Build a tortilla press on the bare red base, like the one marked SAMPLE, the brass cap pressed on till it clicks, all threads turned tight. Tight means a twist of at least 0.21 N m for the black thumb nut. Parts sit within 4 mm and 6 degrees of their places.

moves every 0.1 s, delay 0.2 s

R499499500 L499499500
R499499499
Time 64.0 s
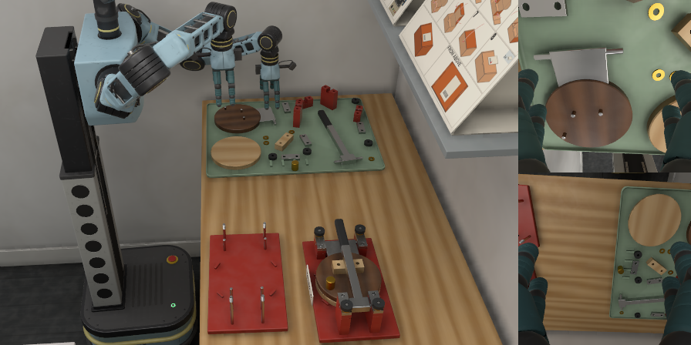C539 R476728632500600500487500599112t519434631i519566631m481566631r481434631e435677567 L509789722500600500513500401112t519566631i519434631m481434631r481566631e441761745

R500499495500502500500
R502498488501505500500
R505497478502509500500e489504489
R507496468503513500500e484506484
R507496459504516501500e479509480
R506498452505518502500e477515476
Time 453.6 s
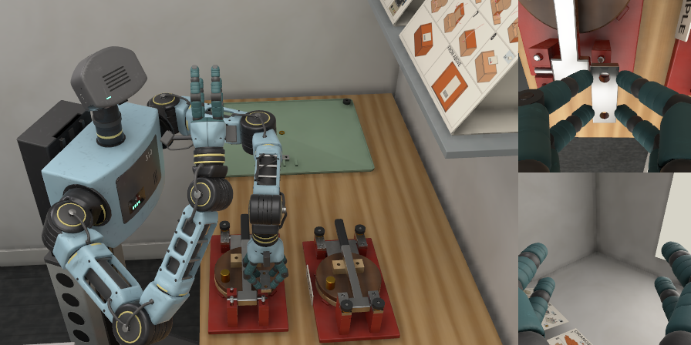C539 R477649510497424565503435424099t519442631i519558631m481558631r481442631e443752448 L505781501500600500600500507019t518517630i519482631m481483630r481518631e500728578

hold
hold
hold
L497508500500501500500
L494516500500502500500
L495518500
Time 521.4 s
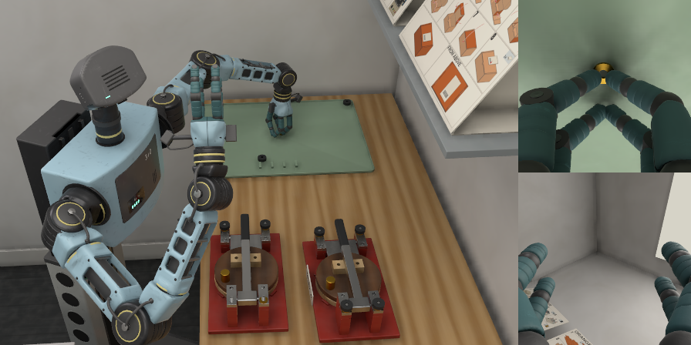C539 R477649511497425566503434425099t519442631i519558631m481558631r481442631e443752448 L516814702492599494560500420003t518508631i519490631m481496631r481507630e456735672

hold
L498501499
L498497496
L497491491499502500500
L495482475499507500500
L492474459500513499500e467502506
L489468443500517498500
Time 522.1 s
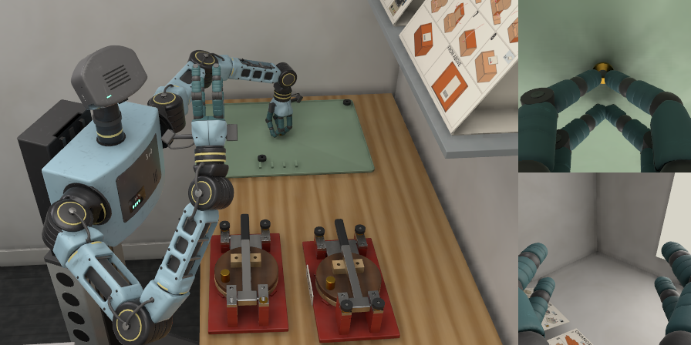C539 R478649511497425566503434425099t519442631i519558631m481558631r481442631e443752448 L516812698491599493558500419002t518507631i519489631m481496631r481507630e453735673

L487465435500520498500
L487463431500521498500
L487463430499522499500
L487464429499522499500e492501500
L487464429499522500500e500502500
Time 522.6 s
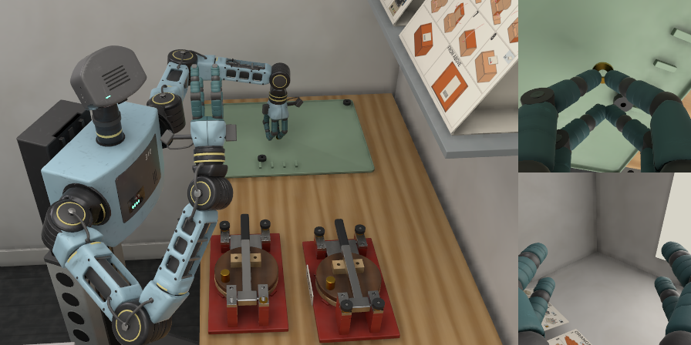C539 R477649511496425566503434425099t519442631i519558631m481558631r481442631e443752448 L512797671493600497532499405002t518507631i519489631m481496631r481507630e439735674

L487464429499522499500e506501500
L486463429499522500500e516498499
L486463429499522500500e524499498
L487464429500522500500
L487469427500522500500
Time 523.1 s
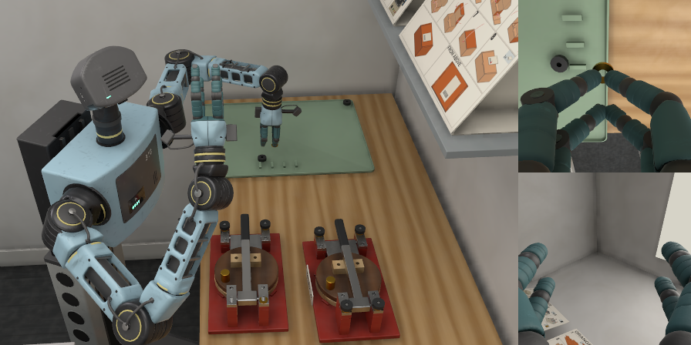C539 R477649511497425566503434425099t519442631i519558631m481558631r481442631e443752448 L507781640494600499499499400002t518507631i519489631m481496631r481507630e442735674

L486475425500523500500
L485484423500523500500
L485491422499524500500
L485497421499524500500
L485499420499525500500e568487457
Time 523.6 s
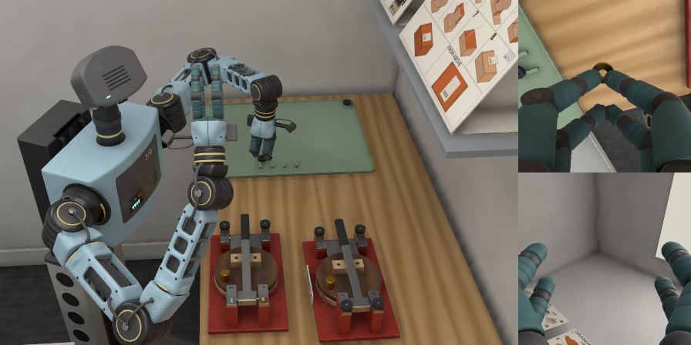C539 R477649511497425565503434425099t519442631i519558631m481558631r481442631e443752448 L502772608496600503465501406002t518507631i519489631m481496631r481507630e464731669

L485499420500525500500e568484445
L485499420500525500500
L484499420500524501500
L484499420500524501500
L484499420500524501500
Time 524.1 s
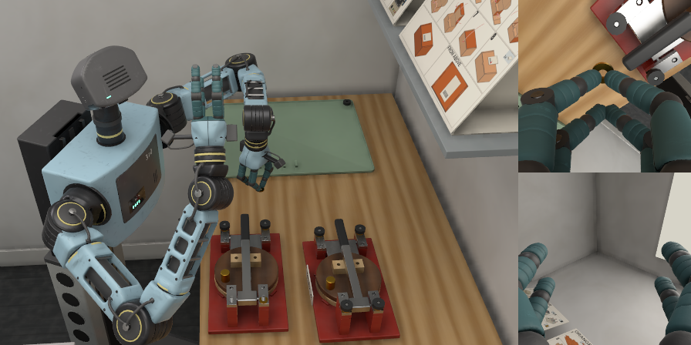C539 R477649511497424565503434425099t519442631i519558631m481558631r481442631e443752448 L497771573497600506433502426002t518507631i519489631m481496631r481507630e493725645

L485500420500525500500e527490415
L485500420499525500500
L485500420499524500500
L484499420500524501500
L484500421500524501500
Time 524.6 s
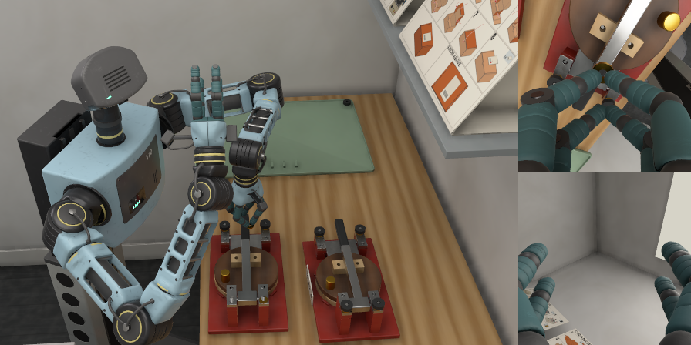C539 R477649511497424565503435424099t519442631i519558631m481558631r481442631e443752448 L491771538498600509411502455002t518507631i519489631m481496631r481507630e505721609

L485500421500525501500
L485501424500524501500
L488507439500519501500e474503442
L490513458499513500500
L495512478498507500500
